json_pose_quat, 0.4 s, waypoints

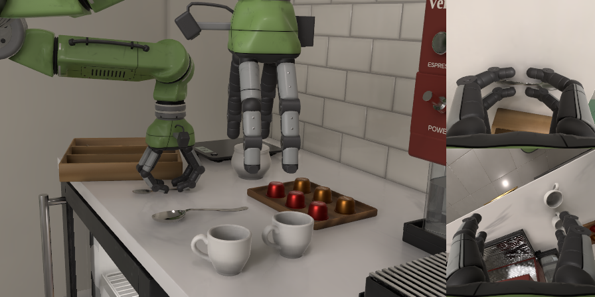R 526 -400 212, 0 0 -100, 39 92 0, 126, tips 18 -74 147, 18 74 147, -18 74 147, -18 -74 147. L 621 60 5, 0 0 -100, -99 13 0, 16, tips 18 16 131, 18 -16 131, -18 -15 130, -18 16 130. Camera 219 -867 340, 48 85 -24, 87 -48 2
{"right": {"position": [0.526, -0.400, 0.212], "rotation": [0.001, 0.200, 0.980, 0.000], "gripper": 0.126, "thumb": [0.018, -0.074, 0.147], "index": [0.018, 0.074, 0.147], "middle": [-0.018, 0.074, 0.147], "ring": [-0.018, -0.074, 0.147]}, "left": {"position": [0.621, 0.060, 0.005], "rotation": [0.001, 0.661, -0.751, 0.000], "gripper": 0.016, "thumb": [0.018, 0.016, 0.131], "index": [0.018, -0.016, 0.131], "middle": [-0.018, -0.015, 0.130], "ring": [-0.018, 0.016, 0.130]}}

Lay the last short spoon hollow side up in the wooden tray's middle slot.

{"left": {"position": [0.626, 0.060, 0.026], "rotation": [0.006, 0.801, -0.598, 0.006], "middle": [-0.018, -0.015, 0.131], "ring": [-0.018, 0.015, 0.130]}}
